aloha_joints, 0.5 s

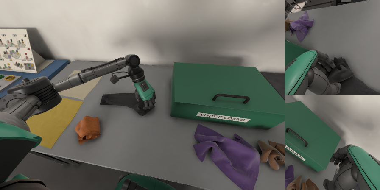R joints 80 99 -50 120 97 -71 12, 426 -374 283, 0 0 -100, 98 21 0, 47, tips 15 16 124, 21 78 125, 4 78 125, -13 78 122, -27 80 109. L joints 68 47 -66 96 94 -85 -75, 459 161 36, 11 19 -98, 47 86 21, 40, tips 15 -19 124, 21 -74 125, 4 -74 125, -13 -75 122, -28 -77 110. Torso joints 230. Base. Head 19 40. Camera 140 27 479, 63 25 -74, 32 -95 -5
[1.181, 0.820, -1.161, 1.672, 1.633, -1.491, -1.308, 0.42, 0.015, -0.019, 0.124, 0.021, -0.074, 0.125, 0.004, -0.074, 0.125, -0.013, -0.075, 0.122, -0.028, -0.077, 0.110, 1.390, 1.732, -0.864, 2.101, 1.686, -1.246, 0.211, 0.49, 0.015, 0.016, 0.124, 0.021, 0.078, 0.125, 0.004, 0.078, 0.125, -0.013, 0.078, 0.122, -0.027, 0.080, 0.109, 0.230, 0.000, 0.000, 0.000, 0.331, 0.700]

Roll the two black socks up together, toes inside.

[1.255, 0.808, -1.173, 1.744, 1.589, -1.553, -1.197, 0.40, 0.015, -0.020, 0.124, 0.021, -0.073, 0.125, 0.004, -0.073, 0.125, -0.013, -0.074, 0.122, -0.027, -0.076, 0.110, 1.390, 1.731, -0.864, 2.100, 1.686, -1.247, 0.211, 0.49, 0.015, 0.016, 0.124, 0.021, 0.078, 0.125, 0.004, 0.078, 0.125, -0.013, 0.078, 0.122, -0.027, 0.080, 0.109, 0.230, 0.000, 0.000, 0.000, 0.330, 0.700]
